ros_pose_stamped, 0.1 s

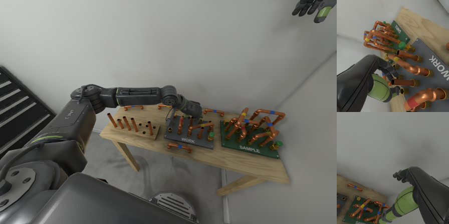R 552 -182 522, 0 0 -100, 100 -4 0, 96, tips 15 -12 123, 21 106 124, 4 106 125, -13 107 122, -28 104 102. L 504 25 92, 39 -3 -92, -8 100 -6, 20, tips 14 -28 124, 24 -63 126, 6 -61 125, -10 -43 56, -22 -42 51. Base. Camera 100 25 559, 64 22 -74, 32 -95 0
right_pose: {position: {x: 0.5516, y: -0.1815, z: 0.5218}, orientation: {x: -0.720, y: -0.694, z: 0.003, w: 0.001}}
right_gripper: {position: 0.0960}
right_thumb: {thumb_x: 0.0150, thumb_y: -0.0120, thumb_z: 0.1231}
right_index: {index_x: 0.0211, index_y: 0.1056, index_z: 0.1242}
right_middle: {middle_x: 0.0040, middle_y: 0.1063, middle_z: 0.1253}
right_ring: {ring_x: -0.0125, ring_y: 0.1067, ring_z: 0.1216}
right_little: {little_x: -0.0281, little_y: 0.1044, little_z: 0.1022}
left_pose: {position: {x: 0.5036, y: 0.0254, z: 0.0918}, orientation: {x: -0.045, y: 0.979, z: -0.022, w: 0.196}}
left_gripper: {position: 0.0197}
left_thumb: {thumb_x: 0.0142, thumb_y: -0.0276, thumb_z: 0.1243}
left_index: {index_x: 0.0241, index_y: -0.0635, index_z: 0.1259}
left_middle: {middle_x: 0.0064, middle_y: -0.0611, middle_z: 0.1249}
left_ring: {ring_x: -0.0101, ring_y: -0.0427, ring_z: 0.0564}
left_little: {little_x: -0.0220, little_y: -0.0416, little_z: 0.0512}
base: {forward: 0.0000, left: 0.0000, turn_left: 0.000}

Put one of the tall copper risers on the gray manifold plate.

right_pose: {position: {x: 0.5515, y: -0.1817, z: 0.5219}, orientation: {x: -0.720, y: -0.694, z: 0.003, w: 0.000}}
left_pose: {position: {x: 0.5003, y: 0.0321, z: 0.1187}, orientation: {x: -0.041, y: 0.980, z: -0.024, w: 0.191}}
left_gripper: {position: 0.0314}
left_thumb: {thumb_x: 0.0152, thumb_y: -0.0246, thumb_z: 0.1243}
left_index: {index_x: 0.0241, index_y: -0.0695, index_z: 0.1249}
left_middle: {middle_x: 0.0063, middle_y: -0.0700, middle_z: 0.1250}
left_ring: {ring_x: -0.0101, ring_y: -0.0417, ring_z: 0.0604}
left_little: {little_x: -0.0220, little_y: -0.0406, little_z: 0.0542}
base: {forward: 0.0001, left: 0.0000, turn_left: 0.000}
